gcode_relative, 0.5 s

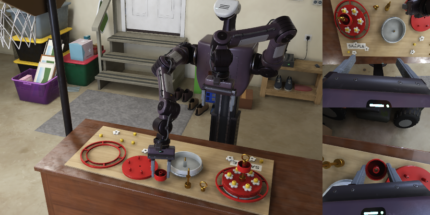R 721 -78 49, 29 10 -95, 34 -94 0, 53. L 506 84 311, 0 0 -100, 0 -100 0, 110. Base. Camera 1754 374 954, -81 -36 -46, -41 91 1

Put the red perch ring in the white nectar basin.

T1 G91 G1 X-0.3 Y0.0 Z-22.6 A0.0 B0.0 C0.0 S42.8
